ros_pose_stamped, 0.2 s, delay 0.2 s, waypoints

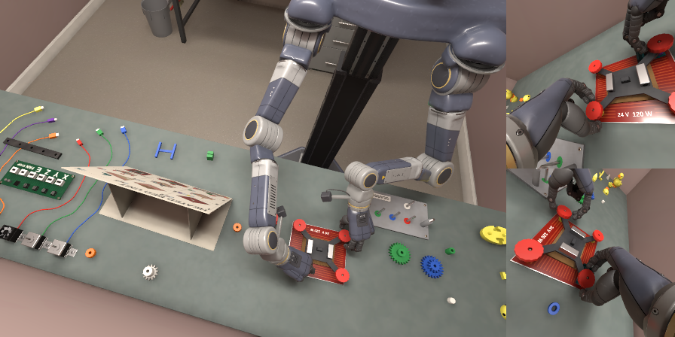R 612 -39 48, 0 0 -100, 0 100 0, 47, tips 15 16 124, 24 78 126, 6 78 126, -10 40 66, -21 39 59. L 473 99 47, 0 0 -100, -86 -51 0, 47, tips 15 -15 124, 24 -77 126, 7 -78 126, -10 -40 66, -21 -39 59. Base. Camera 789 -143 921, -45 -12 -88, -32 95 3
right_pose: {position: {x: 0.6120, y: -0.0389, z: 0.0478}, orientation: {x: 0.002, y: -1.000, z: -0.001, w: 0.002}}
right_gripper: {position: 0.0471}
right_thumb: {thumb_x: 0.0149, thumb_y: 0.0156, thumb_z: 0.1242}
right_index: {index_x: 0.0241, index_y: 0.0777, index_z: 0.1256}
right_middle: {middle_x: 0.0062, middle_y: 0.0777, middle_z: 0.1257}
right_ring: {ring_x: -0.0097, ring_y: 0.0401, ring_z: 0.0662}
right_little: {little_x: -0.0213, little_y: 0.0387, little_z: 0.0594}
left_pose: {position: {x: 0.4728, y: 0.0995, z: 0.0468}, orientation: {x: 0.868, y: -0.497, z: 0.000, w: 0.001}}
left_gripper: {position: 0.0473}
left_thumb: {thumb_x: 0.0148, thumb_y: -0.0152, thumb_z: 0.1244}
left_index: {index_x: 0.0239, index_y: -0.0775, index_z: 0.1256}
left_middle: {middle_x: 0.0065, middle_y: -0.0776, middle_z: 0.1256}
left_ring: {ring_x: -0.0099, ring_y: -0.0402, ring_z: 0.0659}
left_little: {little_x: -0.0210, little_y: -0.0388, little_z: 0.0593}
base: {forward: 0.0000, left: 0.0000, turn_left: 0.000}

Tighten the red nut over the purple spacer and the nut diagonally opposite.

right_pose: {position: {x: 0.6106, y: -0.0383, z: 0.0473}, orientation: {x: 0.000, y: -1.000, z: 0.000, w: 0.002}}
right_gripper: {position: 0.0355}
right_thumb: {thumb_x: 0.0149, thumb_y: 0.0206, thumb_z: 0.1242}
right_index: {index_x: 0.0241, index_y: 0.0716, index_z: 0.1256}
right_middle: {middle_x: 0.0062, middle_y: 0.0717, middle_z: 0.1257}
right_ring: {ring_x: -0.0098, ring_y: 0.0401, ring_z: 0.0663}
right_little: {little_x: -0.0207, little_y: 0.0388, little_z: 0.0589}
left_pose: {position: {x: 0.4720, y: 0.0986, z: 0.0477}, orientation: {x: 0.866, y: -0.500, z: 0.001, w: 0.002}}
left_gripper: {position: 0.0357}
left_thumb: {thumb_x: 0.0148, thumb_y: -0.0202, thumb_z: 0.1244}
left_index: {index_x: 0.0239, index_y: -0.0715, index_z: 0.1256}
left_middle: {middle_x: 0.0065, middle_y: -0.0716, middle_z: 0.1256}
left_ring: {ring_x: -0.0100, ring_y: -0.0402, ring_z: 0.0652}
left_little: {little_x: -0.0206, little_y: -0.0389, little_z: 0.0593}
base: {forward: -0.0004, left: -0.0007, turn_left: 0.000}
